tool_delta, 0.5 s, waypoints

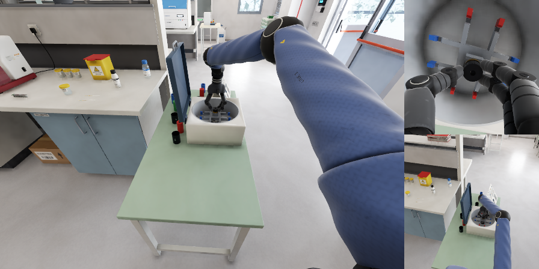R 88 562 937, 0 100 0, 99 0 14, 26, tips 0 -25 176, 15 24 178, -15 23 178. Base. Head -11 40. Camera 738, 0 65 76, 100 0 0

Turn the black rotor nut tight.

R502502500499501623485t500512496i500491497m500491497 B500501500 E501500
